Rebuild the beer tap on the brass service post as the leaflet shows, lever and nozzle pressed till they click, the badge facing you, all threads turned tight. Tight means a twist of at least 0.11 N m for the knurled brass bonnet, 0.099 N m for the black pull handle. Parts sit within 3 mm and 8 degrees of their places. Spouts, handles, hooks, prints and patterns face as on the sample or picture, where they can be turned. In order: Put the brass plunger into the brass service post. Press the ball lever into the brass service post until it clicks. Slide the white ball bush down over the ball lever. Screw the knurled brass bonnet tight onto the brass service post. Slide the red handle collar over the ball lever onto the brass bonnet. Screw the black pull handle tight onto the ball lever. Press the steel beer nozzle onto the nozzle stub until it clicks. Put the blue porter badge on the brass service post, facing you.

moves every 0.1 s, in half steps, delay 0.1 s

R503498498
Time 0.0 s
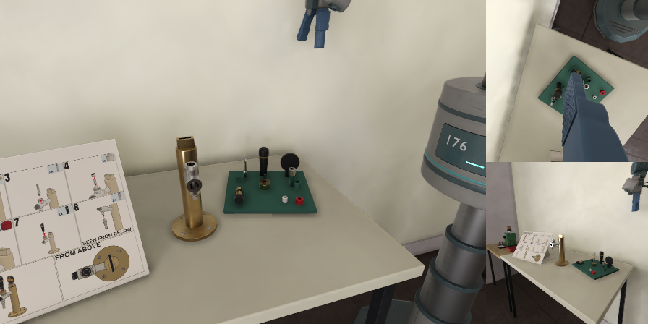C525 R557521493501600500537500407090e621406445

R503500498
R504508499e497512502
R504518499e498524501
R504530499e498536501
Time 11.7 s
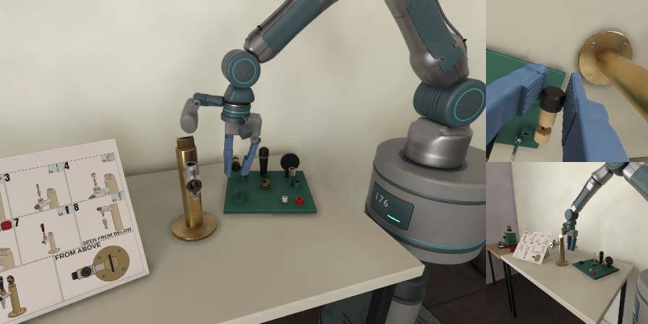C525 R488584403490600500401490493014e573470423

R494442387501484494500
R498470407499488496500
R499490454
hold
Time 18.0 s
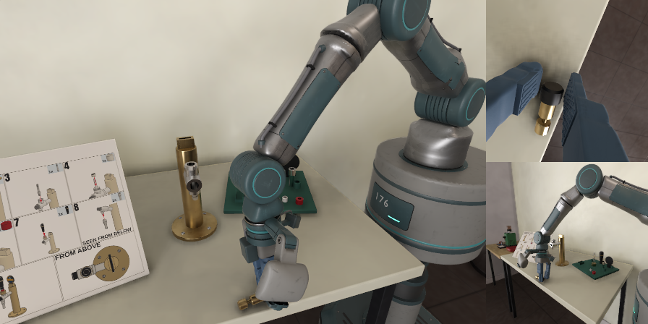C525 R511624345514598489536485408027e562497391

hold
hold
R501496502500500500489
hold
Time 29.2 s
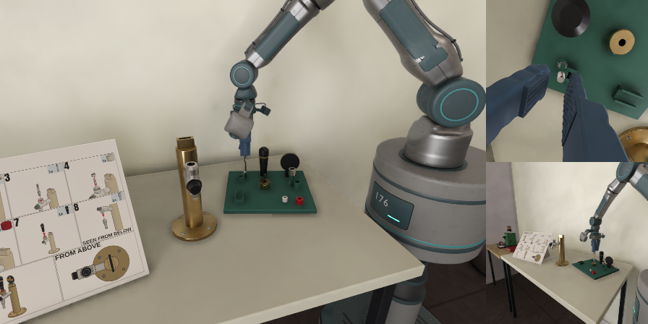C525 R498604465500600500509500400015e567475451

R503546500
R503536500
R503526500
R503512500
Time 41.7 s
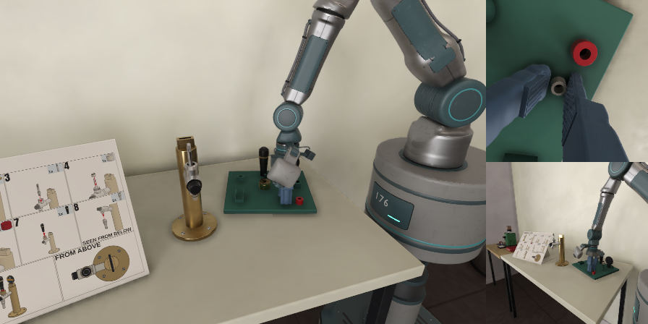C525 R527623426501599489503489401019e568473436

hold
hold
hold
hold
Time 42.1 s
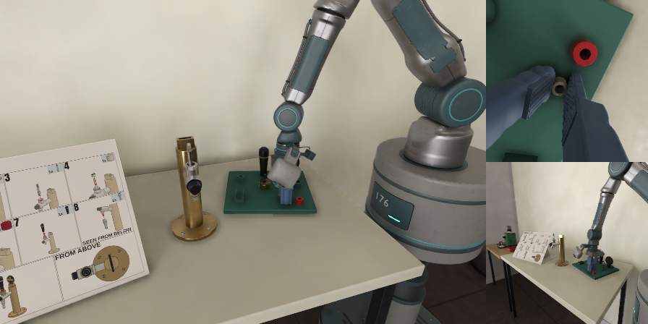C525 R527623426500599489503489401015e568473435

R502504499500500500496
hold
hold
R500476497
R494446492
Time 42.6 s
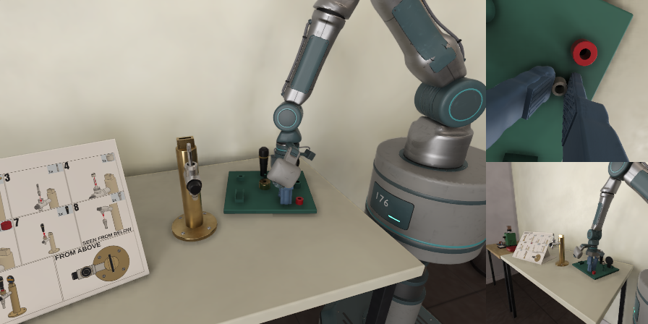C525 R527622426500599489503489401015e569472435

R478414479498496501500
R457398462498492501500
R436398449500488500500
R423404439499486498500
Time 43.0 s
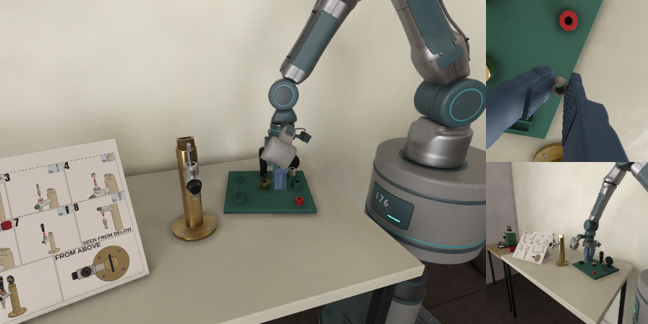C525 R518602419500599489508489401015e579465433

R419408434499486498500
R419408434500486500500
R420408435500486500500
R420408435498486501500
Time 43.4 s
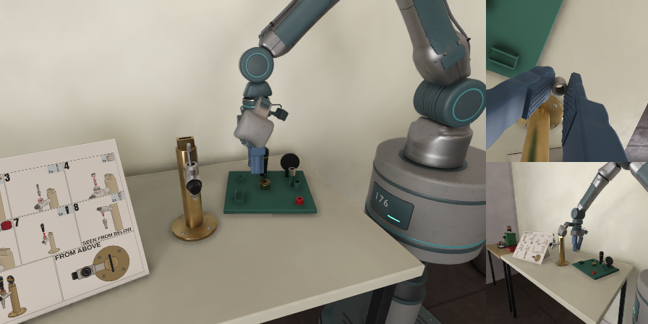C525 R501583406502599490518489402015e577466428

R420410435498486501500
R420410435498486501500
R418410435498486501500
R419412437498486501500
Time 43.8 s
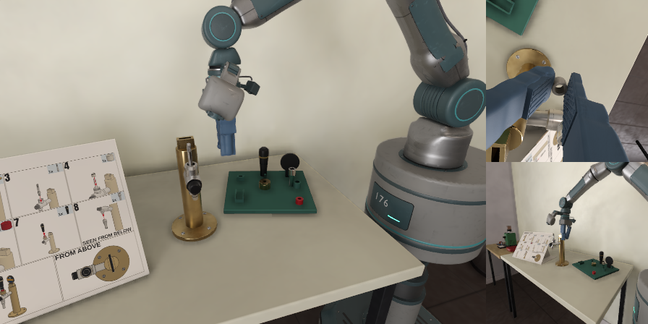C525 R483564393503599490527489404015e570473422

R428420442499488498500
R439430449500488500500
R454450462498490501500
R470470475498494501500
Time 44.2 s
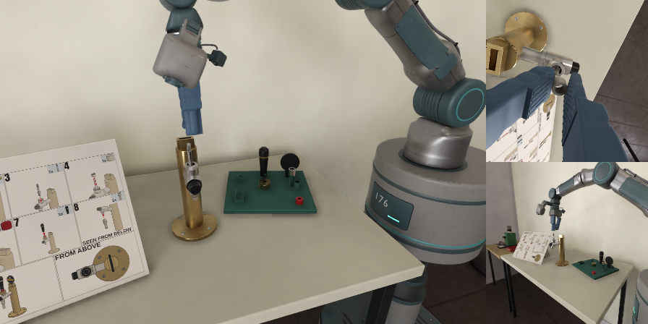C525 R470550382504599490535489407015e559486416

R486486488
hold
hold
hold
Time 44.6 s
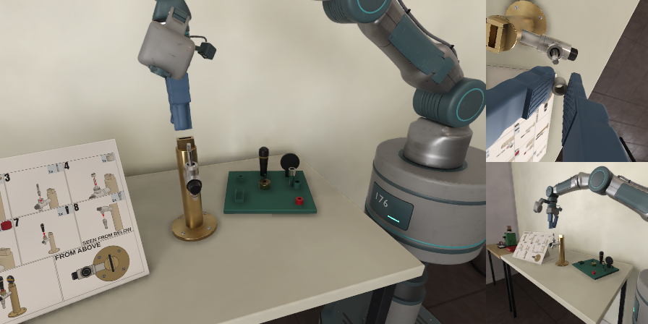C525 R467548381504599489536489407015e556489415

hold
hold
R502500503
hold
hold
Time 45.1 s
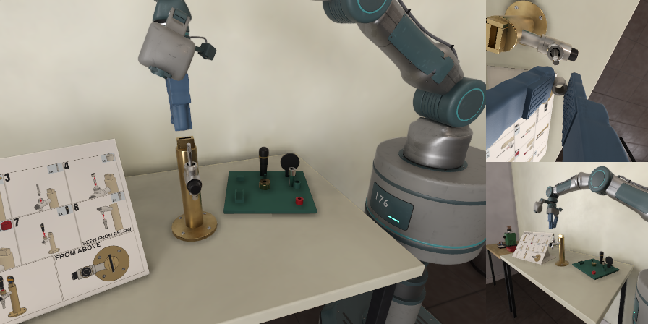C525 R467549381504599489536489407015e556489415

hold
R509520505499498498500
R513540510
R513542510498500497500
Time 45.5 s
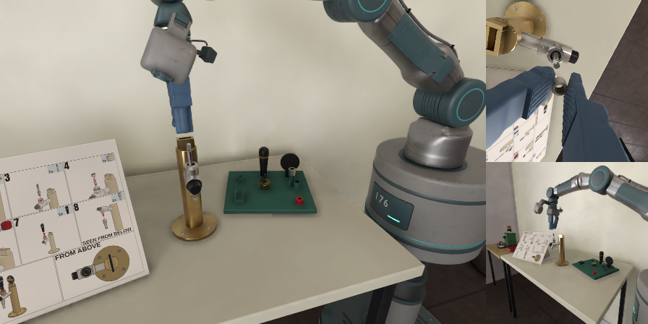C525 R468553382505599489537488408015e557488416

R509530508
R505522503
R504514502
R504506499
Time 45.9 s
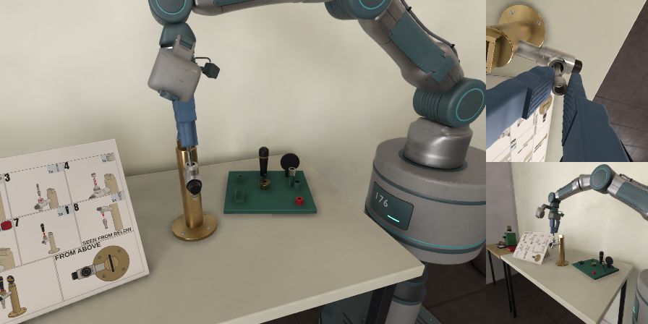C525 R469559383506599488536487408015e557488417

hold
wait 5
R503496500
hold
hold
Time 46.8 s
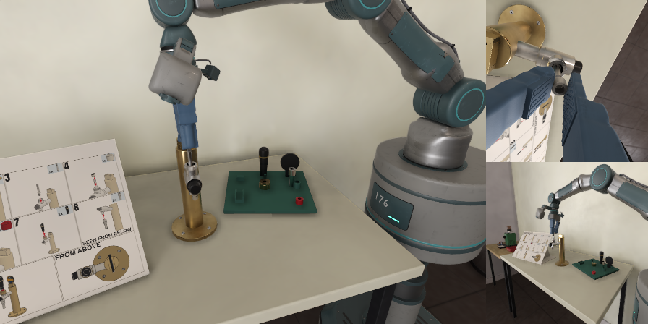C525 R469559383506599488536487408015e557488417

hold
R503506500
R504516499
R504522499
R504520499
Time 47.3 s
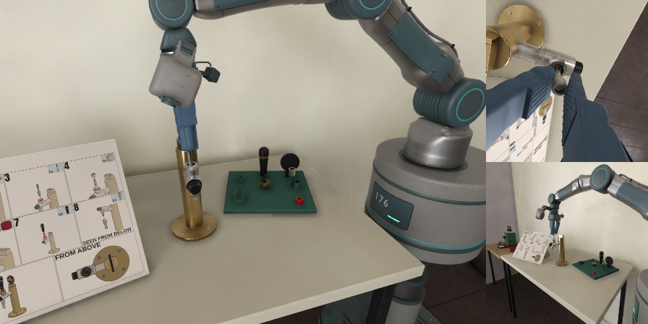C525 R469561383506599488536487408015e557488416

R504518502501500502500
R503522500
R503510500
hold
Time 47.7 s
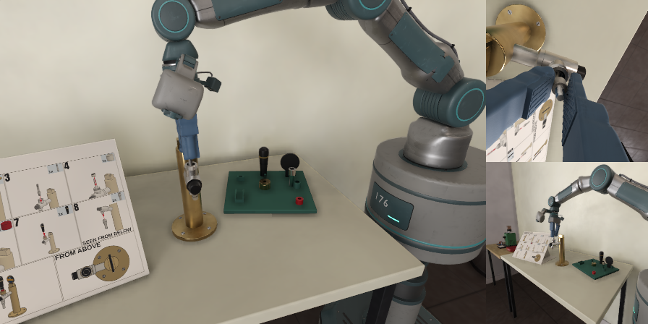C525 R469566382505599489537488408015e557488416

hold
hold
R503498500500500500515
hold
hold
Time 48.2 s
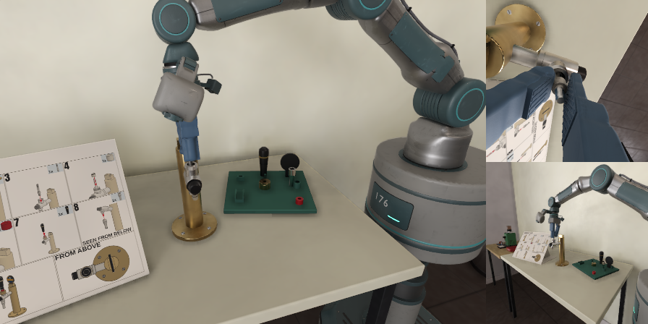C525 R470566383505599489536488408015e557488416

hold
hold
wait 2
R503496498
R505496496
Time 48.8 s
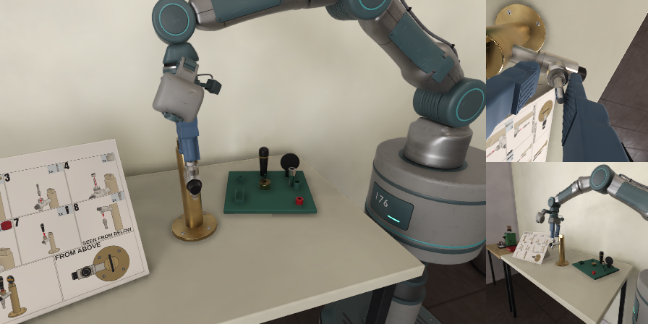C525 R470566382505599489536488408030e557488416

R505498496
hold
hold
hold
R514486499500500500518
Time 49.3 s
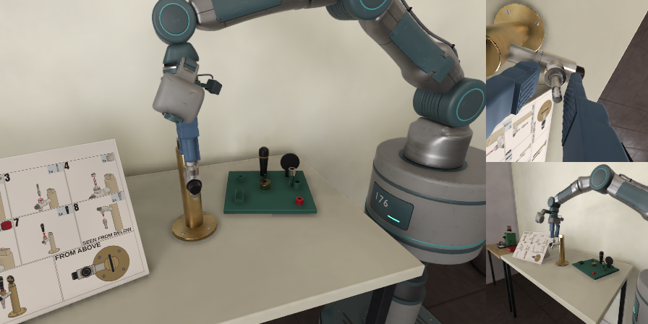C525 R470566382505599489537488408030e557488416

R528482500501498502500
R553508506501492502500
R573546521504490502500
R576562554504488502500
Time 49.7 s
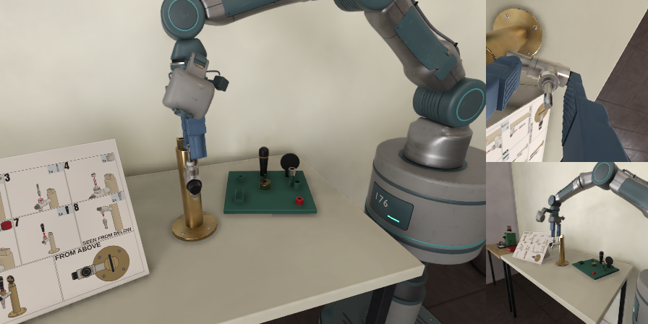C525 R477567383505599490540488409048e564479417

R571558586504486502500
R565556607504486502500
R563556608505488503500
R562554607505488503500
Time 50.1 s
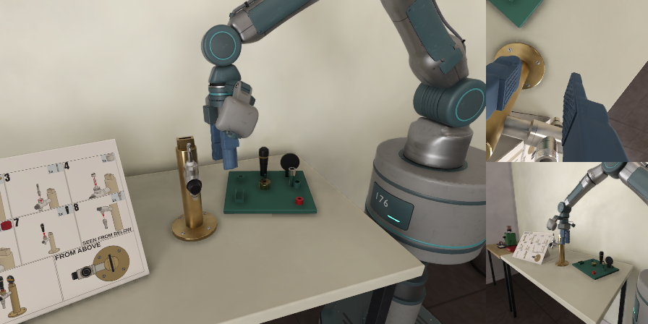C525 R492580401504600493549492413048e572470425

R562552607504488502500
R560554608506486501500
R562554607507486502500
R561554605505488503500
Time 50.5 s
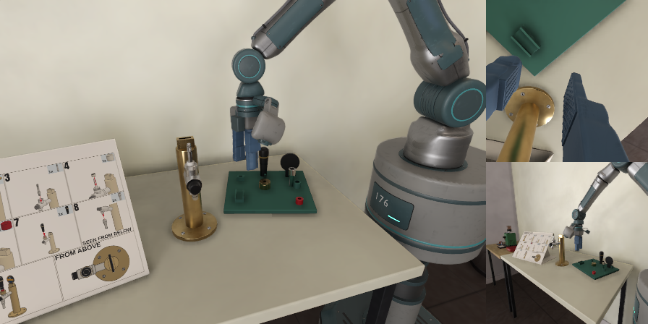C525 R505592423503600496557495418048e576467434

R559552599505488503500
R549550584505490503500
R536546561504490502500
R522544534503492500500
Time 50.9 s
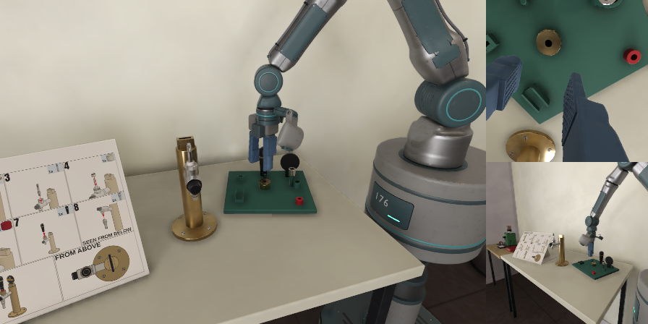C525 R516604442500600498564498423048e576466442

R511538514503496500500
R505522503503498500500
hold
hold
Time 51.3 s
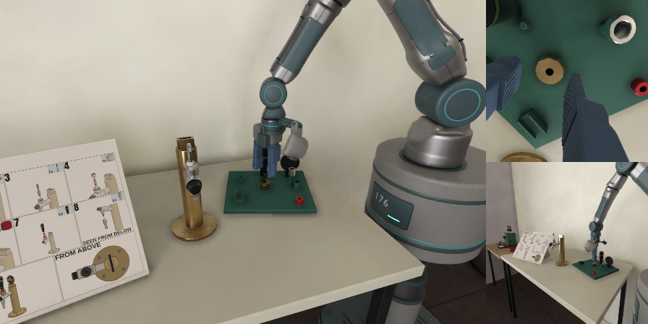C525 R517610446500600499567499425048e573469443

hold
hold
R500498497
hold
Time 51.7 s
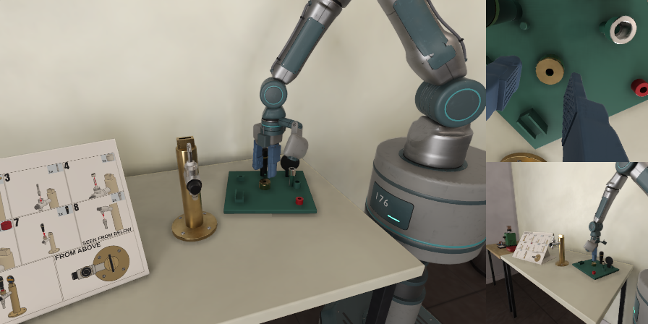C525 R517610445500600500567500425048e573469442

hold
hold
R500518500501500502496
R498538501
R500544500
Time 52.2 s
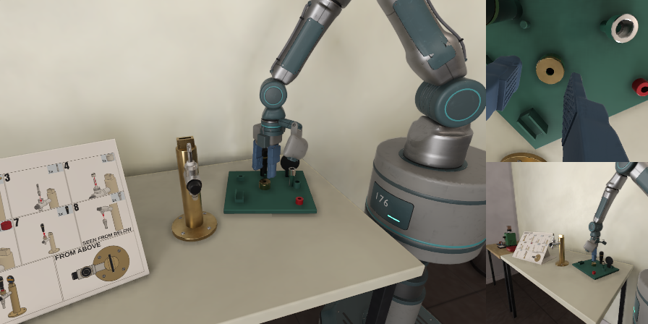C525 R517613445500600500567500425044e570471442

R500536500
R503526500
R501520502
R501514502
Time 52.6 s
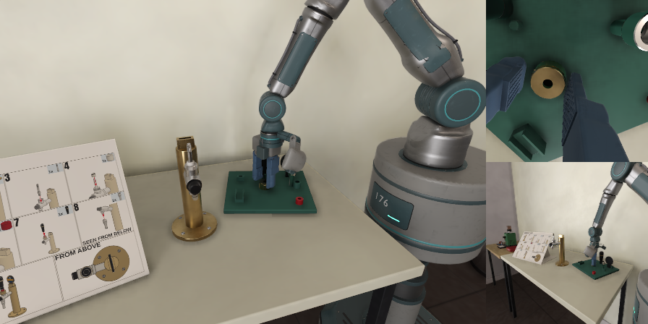C525 R517621446500600500567500425044e566475443

R502510499
hold
hold
hold
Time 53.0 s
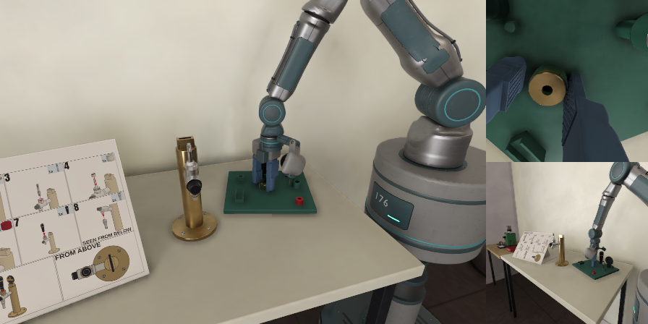C525 R517623446500600500567500425044e565476443

R502498499500500500488
hold
hold
hold
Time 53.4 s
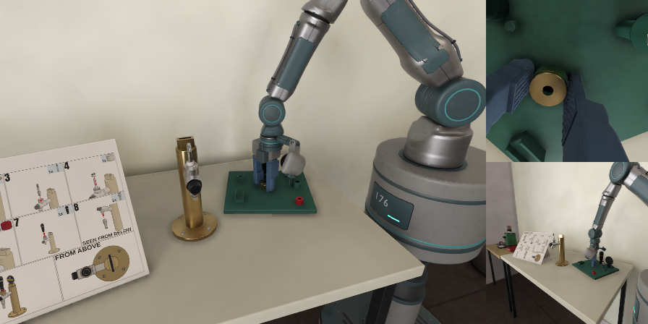C525 R517623446500600500567500425036e565476443

hold
R502498499500500500494
hold
hold
R503474498
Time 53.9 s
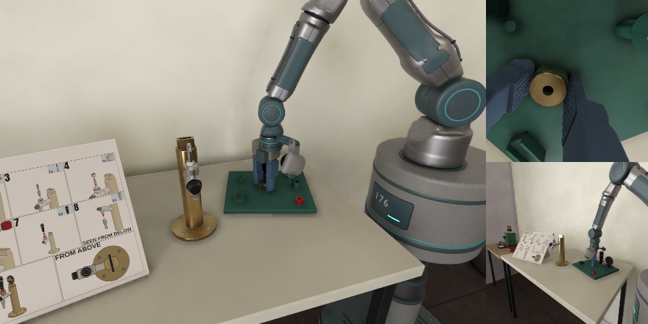C525 R516623446500600500567500425036e565476443

R501448494
R492420483500488500500
R479408471500472500500
R467410455500450500500
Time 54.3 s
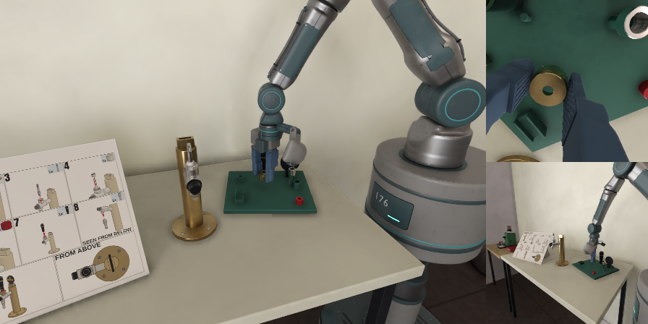C525 R514609443500600500573500432036e573469441

R460418443500432500500
R453424435500426500500
R451424432500424500500
R451426432500424500500
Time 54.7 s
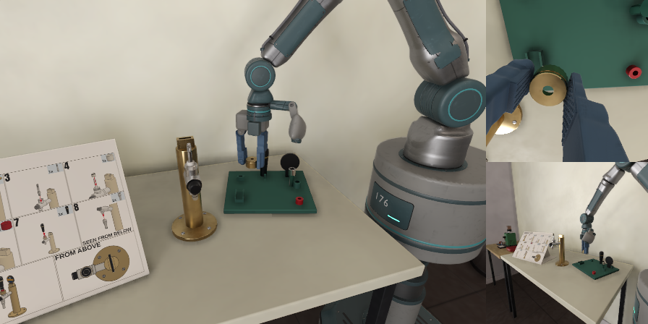C525 R504592430500600500597500478036e577466435

R451426432498424501500
R451426432498424501500
R451424432498424501500
R451426432501424502500
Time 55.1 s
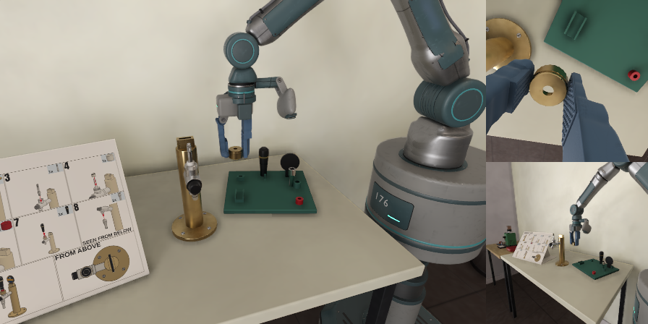C525 R493577416500600500594500533036e576467429

R451426432501426502500
R451426432500426503500
R452426433498426501500
R456430438498428501500
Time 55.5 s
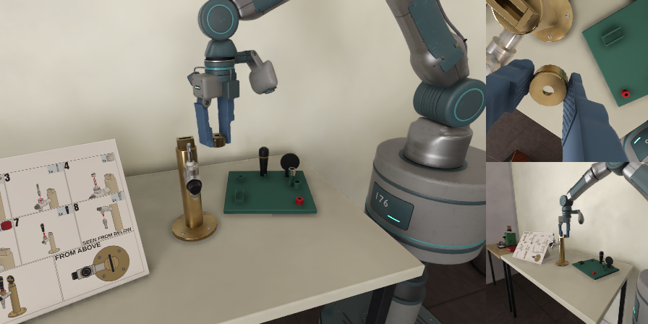C525 R482562402500600500563500577036e571472423

R460438443498434501500
R466446451498444501500
R470456460501454502500
R480472472501466502500
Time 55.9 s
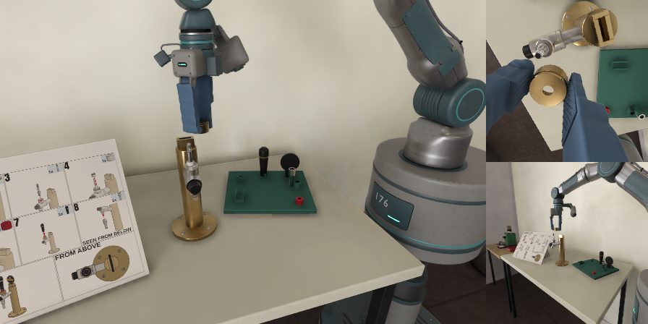C525 R474550391501600500526500597036e565479418

R489486483498476501500
R495494494498488501500
R500496500
R503498500500500500500
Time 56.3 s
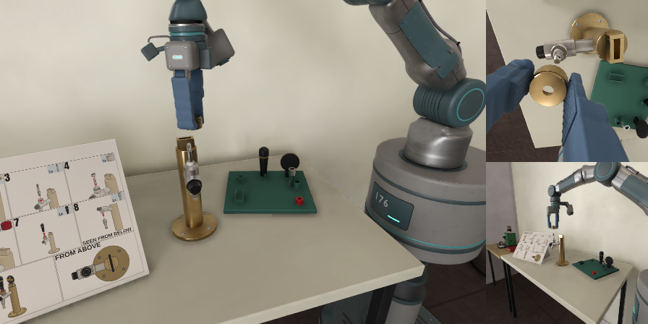C525 R472549389500600500515500599036e563481417

hold
R501502502
R494520502
R488540504498500501500
R487548503
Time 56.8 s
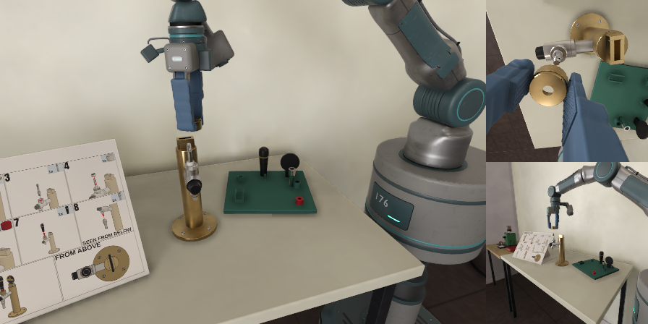C525 R471552389500600500515500599036e561483417

R492542503
R498532501
R503526500500500500500
R504520499
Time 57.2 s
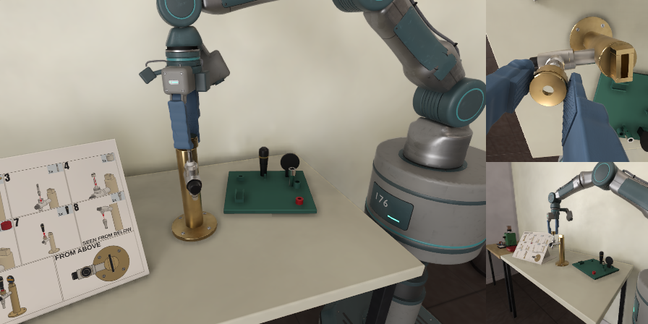C525 R469561389500600499515501599036e560484417

R503514500
R503506500
hold
hold
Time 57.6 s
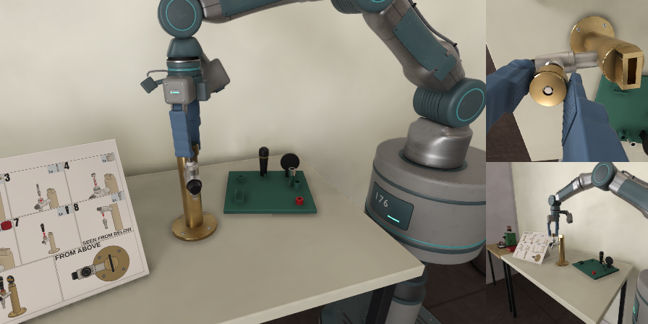C525 R469564389500600499515501599036e560485416

hold
hold
hold
R504498502
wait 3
R504508502
R504520502
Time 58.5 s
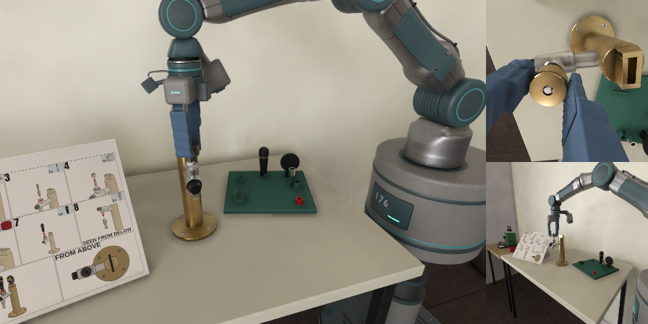C525 R469564389500600499515501599036e560484417

R503526500
R503522500498500501500
R504522502
R504526502
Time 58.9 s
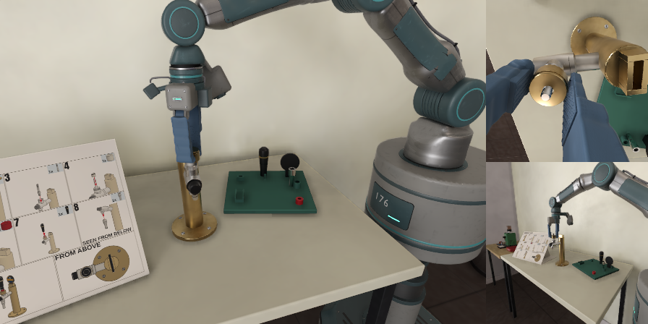C525 R469567389499600497515503599036e560484417

R503530500503500498500
R503532500
hold
R506532501
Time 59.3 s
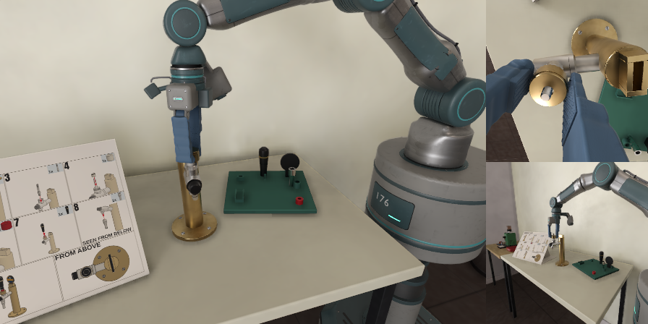C525 R469567389498600497515504599036e559485417

hold
hold
hold
R513494500498544501500
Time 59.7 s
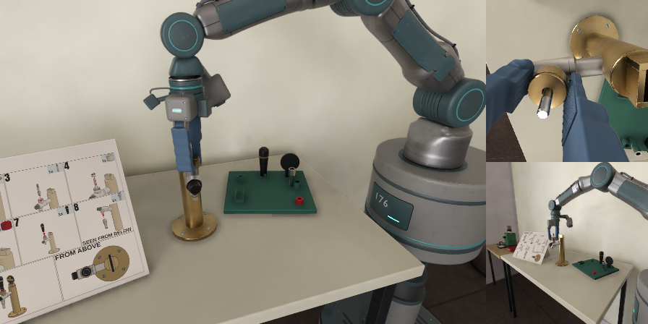C525 R469572389500600499515501599036e559486416

R519496498498588501500
R521494494500606500500
R518494491499606498500
R516496488497608500500
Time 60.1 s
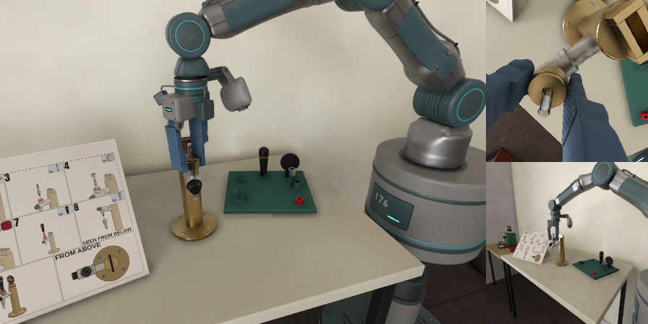C525 R472572388499600500575501567036e561483416

R513496487497608500500
R510496484497608500500
R506496485497608500500
R503496485497608500500
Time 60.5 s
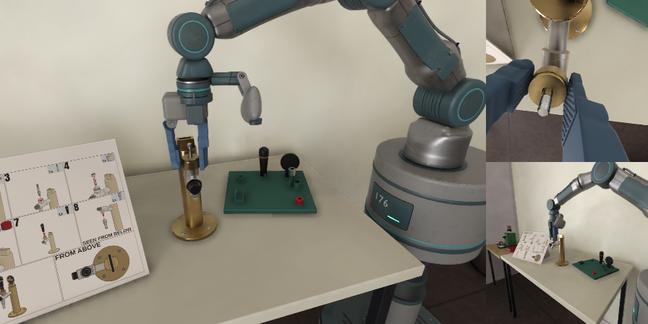C525 R473572385499600502600501494036e562483414

R500496484497608500500
R496496485497610500500
R493496488497610500500
R490494490496608501500
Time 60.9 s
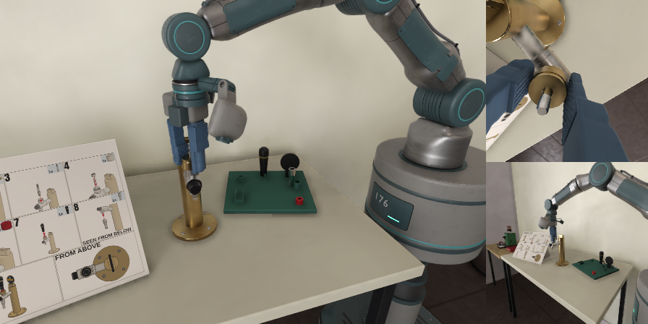C525 R472572381500600502566502425036e560486412

R489494493496608501500
R488496497497608500500
R487496500498604501500
R490496503498580501500
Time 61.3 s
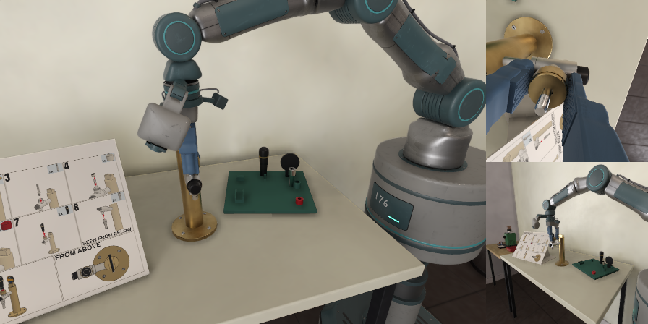C525 R468572380501600502495502400036e557490411

R495496504498554501500
R495496504498540501500
R498496504498536501500
R498494504498536501500
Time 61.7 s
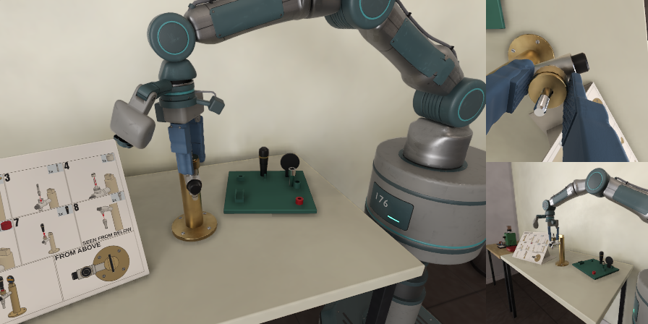C525 R467572380501600502462502407035e555492411

R497494505498540501500
R493496508498564501500
R492496512498592501500
R492496516498606501500
